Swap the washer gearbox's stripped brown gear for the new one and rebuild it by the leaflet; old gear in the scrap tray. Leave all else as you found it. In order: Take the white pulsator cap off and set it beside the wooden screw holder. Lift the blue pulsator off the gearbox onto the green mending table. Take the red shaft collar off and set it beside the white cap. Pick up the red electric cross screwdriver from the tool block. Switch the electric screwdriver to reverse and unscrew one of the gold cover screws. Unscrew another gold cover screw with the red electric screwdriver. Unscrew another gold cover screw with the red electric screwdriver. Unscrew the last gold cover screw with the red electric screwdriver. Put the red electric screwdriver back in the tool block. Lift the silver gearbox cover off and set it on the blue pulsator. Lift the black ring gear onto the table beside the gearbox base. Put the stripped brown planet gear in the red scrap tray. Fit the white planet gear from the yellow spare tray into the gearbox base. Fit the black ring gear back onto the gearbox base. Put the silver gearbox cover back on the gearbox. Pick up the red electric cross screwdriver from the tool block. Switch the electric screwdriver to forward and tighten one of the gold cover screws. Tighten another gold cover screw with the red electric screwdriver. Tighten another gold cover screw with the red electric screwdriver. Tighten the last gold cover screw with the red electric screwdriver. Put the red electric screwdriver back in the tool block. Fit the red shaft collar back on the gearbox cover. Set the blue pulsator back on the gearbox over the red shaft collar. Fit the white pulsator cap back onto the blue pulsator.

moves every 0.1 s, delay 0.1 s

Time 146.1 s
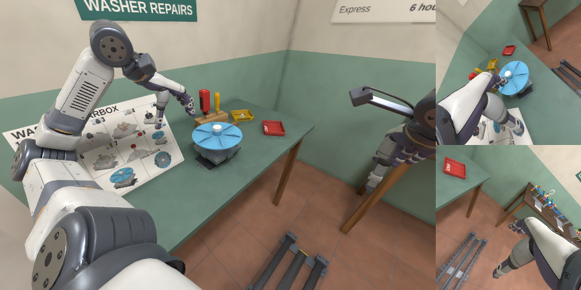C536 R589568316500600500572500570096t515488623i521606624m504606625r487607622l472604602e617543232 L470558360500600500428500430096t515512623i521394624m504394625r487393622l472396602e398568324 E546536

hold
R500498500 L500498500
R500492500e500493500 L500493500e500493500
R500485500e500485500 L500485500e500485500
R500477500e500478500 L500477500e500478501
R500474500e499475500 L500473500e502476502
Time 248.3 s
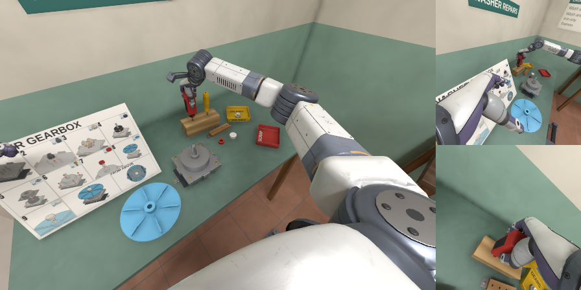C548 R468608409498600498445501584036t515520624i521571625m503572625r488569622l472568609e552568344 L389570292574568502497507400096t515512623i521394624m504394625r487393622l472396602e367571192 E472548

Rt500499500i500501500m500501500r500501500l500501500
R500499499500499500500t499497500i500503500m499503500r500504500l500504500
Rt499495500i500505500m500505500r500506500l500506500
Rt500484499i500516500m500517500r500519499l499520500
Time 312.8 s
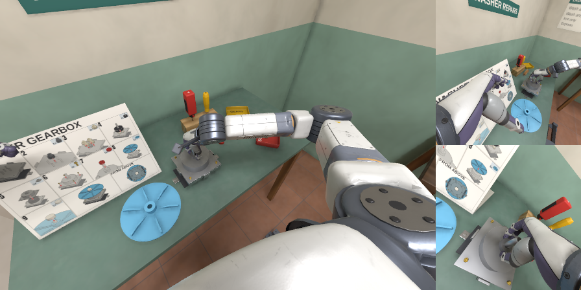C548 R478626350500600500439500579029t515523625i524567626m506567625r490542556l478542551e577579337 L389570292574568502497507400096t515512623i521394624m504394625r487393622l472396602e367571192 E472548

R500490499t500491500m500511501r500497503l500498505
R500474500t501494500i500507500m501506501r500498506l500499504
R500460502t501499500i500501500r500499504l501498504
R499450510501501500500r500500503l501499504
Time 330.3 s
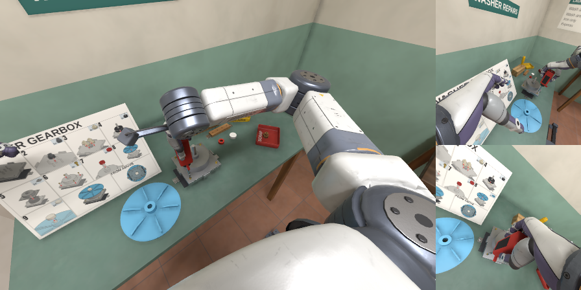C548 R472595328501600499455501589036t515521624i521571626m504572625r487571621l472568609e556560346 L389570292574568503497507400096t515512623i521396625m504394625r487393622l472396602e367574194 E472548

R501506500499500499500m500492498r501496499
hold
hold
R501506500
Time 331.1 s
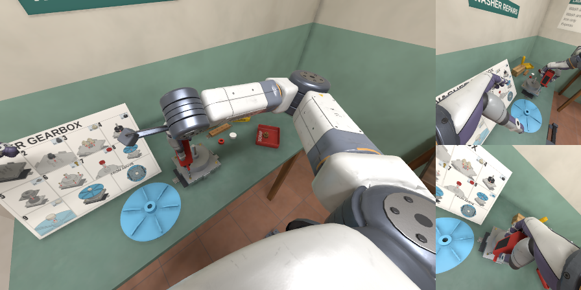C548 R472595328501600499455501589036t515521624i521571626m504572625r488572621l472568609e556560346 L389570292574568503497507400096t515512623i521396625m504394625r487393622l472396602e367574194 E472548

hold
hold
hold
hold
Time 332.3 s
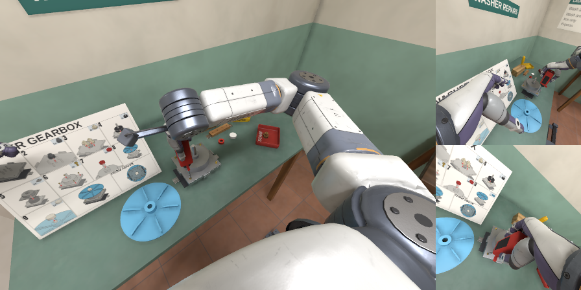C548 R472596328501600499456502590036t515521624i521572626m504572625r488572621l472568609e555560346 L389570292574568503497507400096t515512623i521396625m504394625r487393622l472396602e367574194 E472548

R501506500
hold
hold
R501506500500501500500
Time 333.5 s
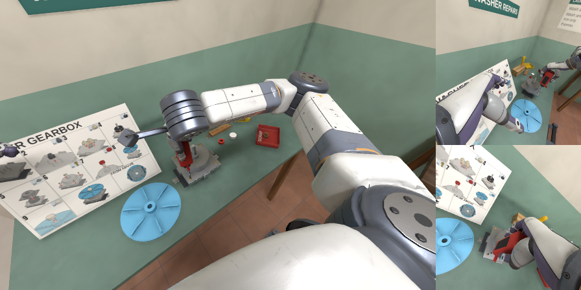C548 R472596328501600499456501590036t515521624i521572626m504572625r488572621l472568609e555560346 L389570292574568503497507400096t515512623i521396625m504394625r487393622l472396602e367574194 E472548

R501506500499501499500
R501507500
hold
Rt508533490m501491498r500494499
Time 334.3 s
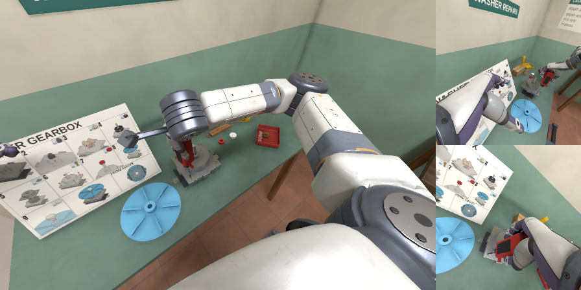C548 R472596327501600499454501589035t502519623i522566625m506573625r488578622l472568609e555560345 L389570292574568503497507400096t515512623i521396625m504394625r487393622l472396602e367574193 E472548

R500500501
Rt524537489
Rt525536488i498488496
R500500500500497500500t526534490i498489497m498491498
R500500499500489500500t525531491i498490497r499493498
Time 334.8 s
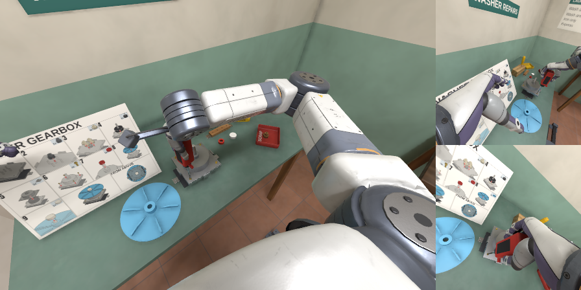C548 R472596327501600499454501589036t504520623i522567625m506573626r487578622l472568609e556560345 L389570292574568503497507400096t515512623i521396625m504394625r487393622l472396602e367574193 E472548

R501500498500484500500t523530492i498490497m498492498
R501499498500482500500t521529492r500494499
R501499498500481500500t518528493
R501499498500481500500t516526493
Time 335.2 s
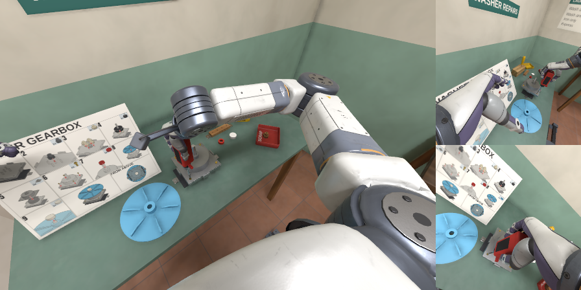C548 R472596327501600499437502577037t512520624i521570625m505573626r486575621l472568609e562561344 L389570292574568503497507400096t515512623i521396625m504394625r487393622l472396602e367574193 E472548

R501499497500481500500i498485496
R501499498500481501500t510524493m500493498r501497500
R501498498500486501500t506524493e515498497
R501496499t503523494m500495499r501498500
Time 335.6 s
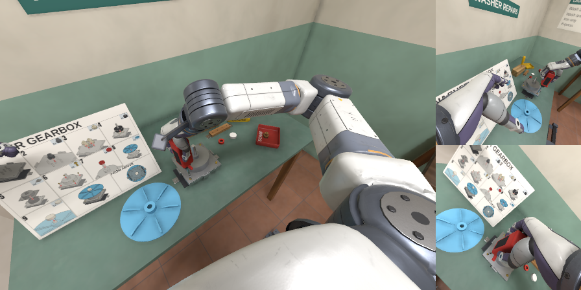C548 R473596326501600499418502557036t522521624i520573625m504571625r487571621l472568609e569562343 L389570292574568503497507400096t515512623i521396625m504394625r487393622l472396602e367574193 E472548

R501494499t500523494r501498500
R500492499t499523494r500498500
R500492499
Rt498522494r500498500
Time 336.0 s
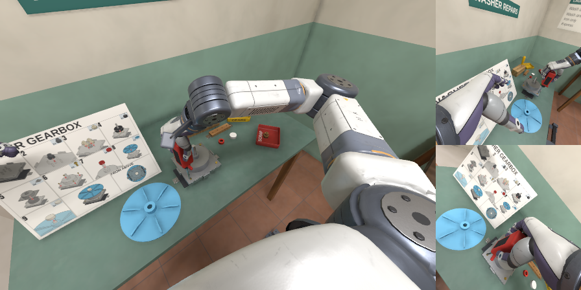C548 R473595326501600499415501552036t523521624i519573625m503571626r488569621l472568609e571560342 L389570292574568503497507400096t515512623i521396625m504394625r487393622l472396602e367574193 E472548

Rt497522494i501483496
Rt496522494r500498500
hold
R500496500t497529492i501480495m501494498r500496499
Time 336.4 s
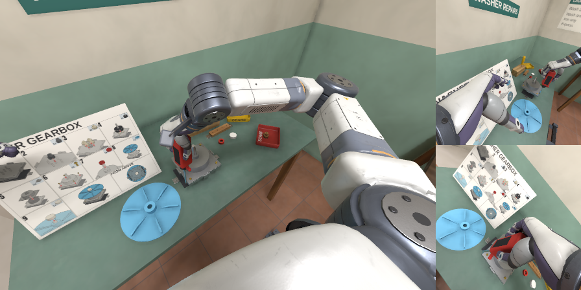C548 R473594326501600499415501552036t521521624i519573626m503571626r488568621l472568609e571560342 L389570292574568503497507400096t515512623i521396625m504394625r487393622l472396602e367574193 E472548

R503488501500501499500t497532489i501479494m501493497
R508483504501504499500t497533489m501492497
R519487509502510499500
R528494513502515498500
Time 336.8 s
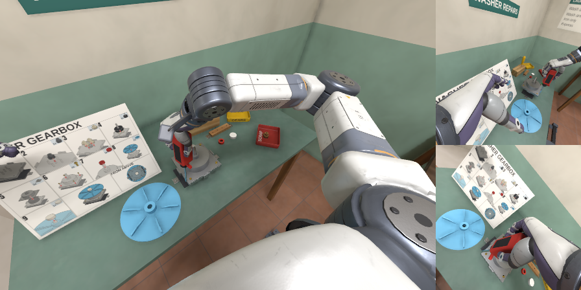C548 R474590327502600499416502554036t519521624i521572625m504571625r487569622l472568609e571558342 L389570292574568503497507400096t515512623i521396625m504394625r487393622l472396602e367574193 E472548

R533498517502517497500
R531499518502518497500
R528500521502518497500t497533489
R524499523502518497500
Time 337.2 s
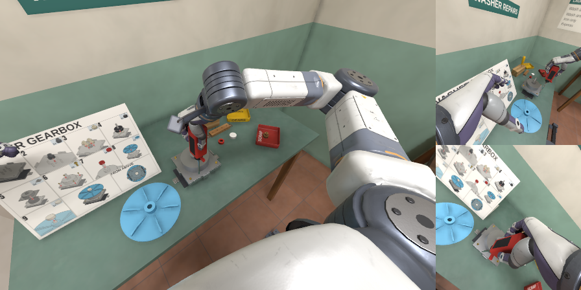C548 R485589333504600501429502571036t518521624i521572625m504571625r487569622l472568609e579557340 L389570292574568503497507400096t515512623i521396625m504394625r487393622l472396602e367574193 E472548

R521499525502518497500
R518500524503517498500e507497497
R514504519502514498500e505498498
R509506513501509498500e503499499
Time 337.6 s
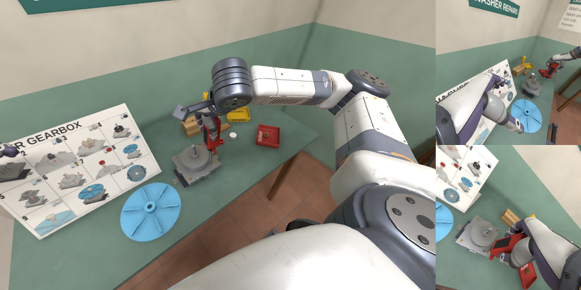C548 R494589342508600502448502586036t517521624i521572625m504571625r487570622l472568609e584556338 L389570292574568503497507400096t515512623i521396625m504394625r487393622l472396602e367574193 E472548

R504504507501505499500
R501501502
Rt497533489r501494498
hold
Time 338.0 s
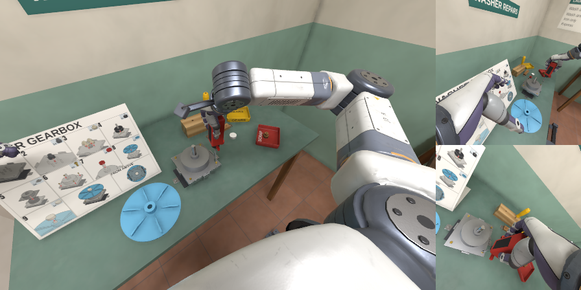C548 R497591346509600503456501590036t517521624i521572625m504571625r487570622l472568609e585556337 L389570292574568503497507400096t515512623i521396625m504394625r487393622l472396602e367574193 E472548

hold
R502499501
R503499502
R504500502
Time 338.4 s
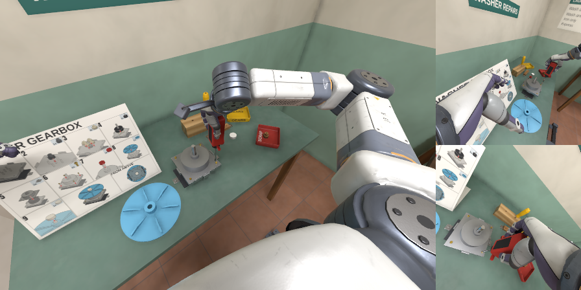C548 R497591346509600503456501590036t515521624i521572625m504572626r488571622l472568609e585556337 L389570292574568503497507400096t515512623i521396625m504394625r487393622l472396602e367574193 E472548

R503501501
R502504501
R500506500
R500506500
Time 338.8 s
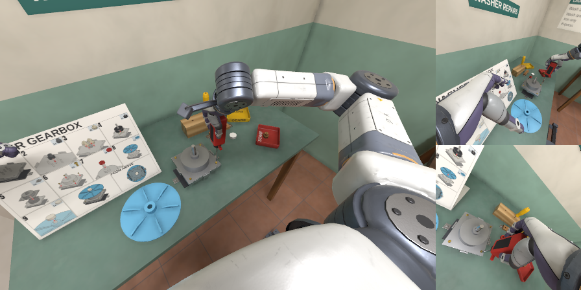C548 R498592346509600503456501590036t515521624i521572625m504572626r488571622l472568609e586557337 L389570292574568503497507400096t515512623i521396625m504394625r487393622l472396602e367574193 E472548

R500503500
R500501500
hold
hold
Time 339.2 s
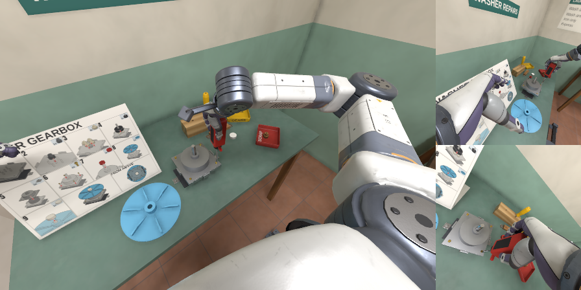C548 R498594347509600503456501590036t515521624i521571625m504572625r488571622l472568609e587557337 L389570292574568503497507400096t515512623i521396625m504394625r487393622l472396602e367574193 E472548

R500501500
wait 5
R500499500
R500496500
R500493500
R500491500
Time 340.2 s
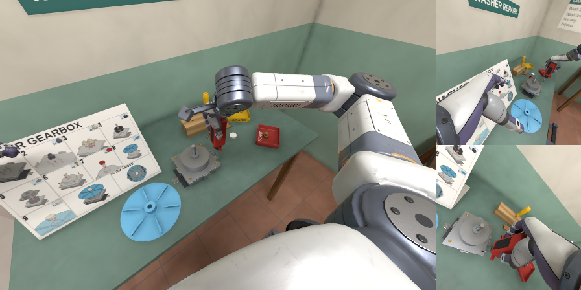C548 R498594346509600503456502590036t515521624i521571625m504572626r488571622l472568609e586557337 L389570292574568503497507400096t515512623i521396625m504394625r487393622l472396602e367574193 E472548

hold
Rt500533489i499481495r500494498
hold
hold
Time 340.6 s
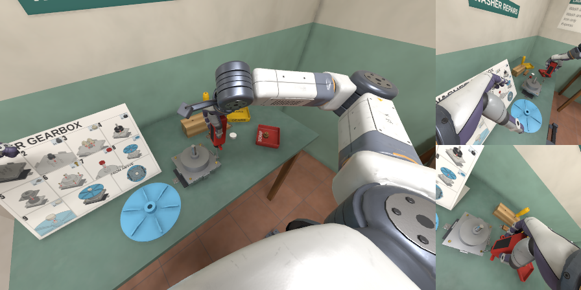C548 R498592346509600503456501590036t515521624i521571625m504572626r488571621l472568609e586557337 L389570292574568503497507400096t515512623i521396625m504394625r487393622l472396602e367574193 E472548

R499500501
R498501501
R498503500
R499505500
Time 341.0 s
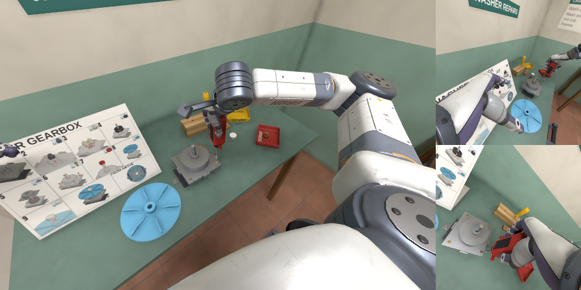C548 R498592347509600503456501590036t515521624i520572625m504572625r488571621l472568609e586557337 L389570292574568503497507400096t515512623i521396625m504394625r487393622l472396602e367574193 E472548

R500505500
R500503500
R500501499
hold
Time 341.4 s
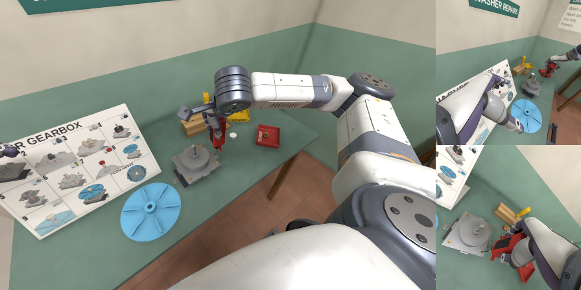C548 R498594347509600503456501590036t515521624i520572625m504572625r488571621l472568609e586558337 L389570292574568503497507400096t515512623i521396625m504394625r487393622l472396602e367574193 E472548

hold
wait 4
R500498500
R500495500
R500492501
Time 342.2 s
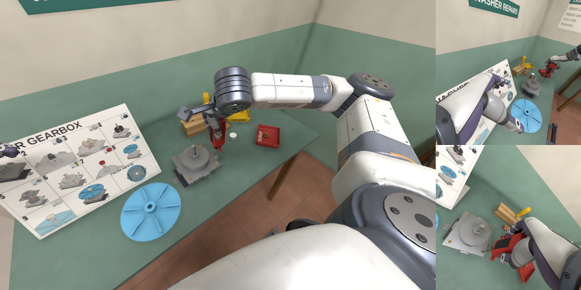C548 R498594346509600503456501590036t515521624i520572625m504572625r488571621l472568609e586558337 L389570292574568503497507400096t515512623i521396625m504394625r487393622l472396602e367574193 E472548

R500491500
hold
hold
hold
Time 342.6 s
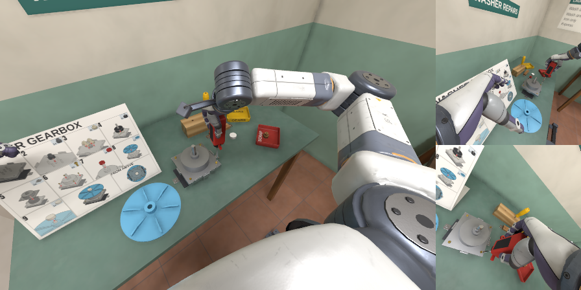C548 R498591346509600503456501590036t515521624i520572625m504572625r488571621l472568609e586557337 L389570292574568503497507400096t515512623i521396625m504394625r487393622l472396602e367574193 E472548

R498500500
R497501499
R498503499
R499505500
